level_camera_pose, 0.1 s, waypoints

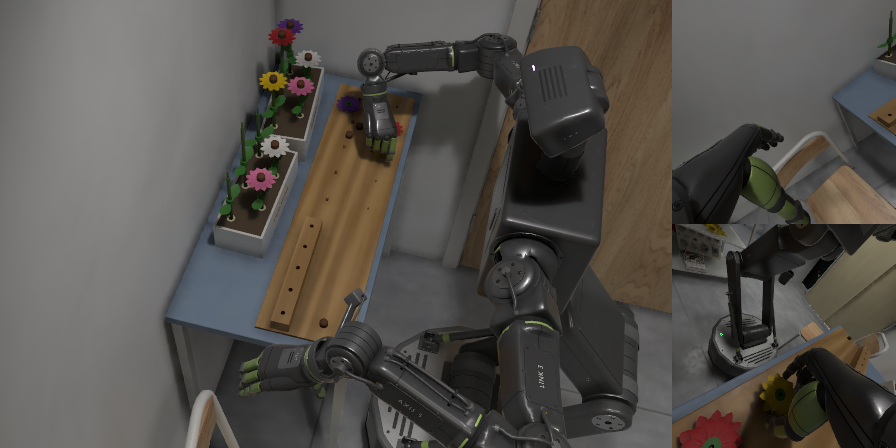R 195 1454 1347, 1 100 0, 27 0 -96, 38, tips 15 9 124, 15 81 125, 6 44 70, -10 40 62, -21 40 56. L -20 1182 568, 0 100 0, 97 0 -25, 96, tips 15 12 123, 21 -106 124, 4 -106 125, -13 -107 122, -28 -104 102. Base. Camera 2254, 4 80 60, 100 -5 0
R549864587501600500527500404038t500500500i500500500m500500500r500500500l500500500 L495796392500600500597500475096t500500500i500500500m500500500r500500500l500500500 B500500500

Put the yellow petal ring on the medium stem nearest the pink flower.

R538850577501600500507500400025t500507500i500493500m500500495r500500497l500501497
